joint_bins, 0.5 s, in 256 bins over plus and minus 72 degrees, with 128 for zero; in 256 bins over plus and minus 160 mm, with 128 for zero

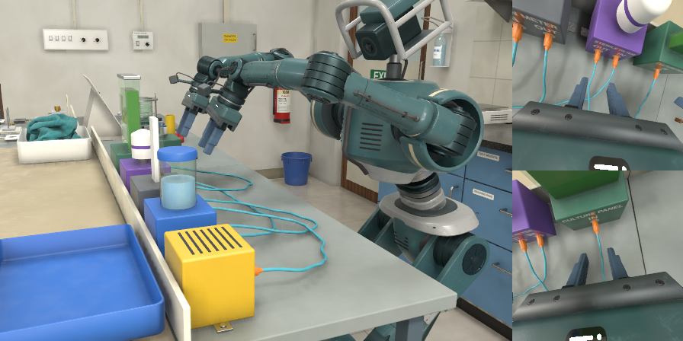R joints -21 116 26 106 -78 64 -151, 486 -393 150, 43 0 -90, 0 -100 0, 35. L joints 113 -4 -95 80 -91 74 -91, 485 -145 151, 43 -19 -88, 0 -98 21, 35. Torso joints 248. Base. Camera 823 1032 393, -36 -90 -24, -93 37 1

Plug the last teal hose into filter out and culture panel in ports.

146 120 126 136 128 143 130 82 135 130 133 137 132 132 135 82 128 128 128 128
